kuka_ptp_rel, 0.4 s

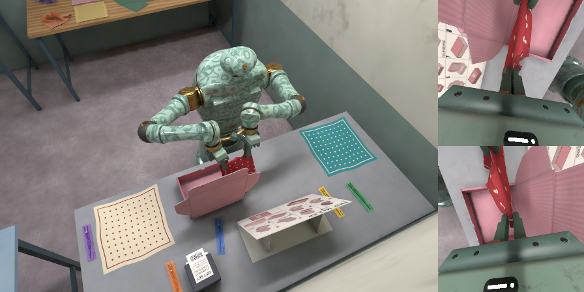R joints 126 56 -82 109 -114 109 -77, 531 -234 1057, 31 20 -93, 94 9 33, 11. L joints 117 -5 -70 79 124 -125 40, 516 -114 1055, 32 -15 -94, -95 -8 -31, 2. Torso joints 195. Base. Camera 1017 -471 2039, -50 22 -84, 39 92 1

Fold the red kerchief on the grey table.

R: PTP_REL {A1 -1.01, A2 6.45, A3 -0.12, A4 -0.71, A5 -1.99, A6 -3.07, A7 -4.13}
R: GRIP(6.3)
L: PTP_REL {A1 -1.21, A2 -9.70, A3 1.42, A4 -12.88, A5 -11.07, A6 3.82, A7 -9.93}
L: GRIP(0.4)
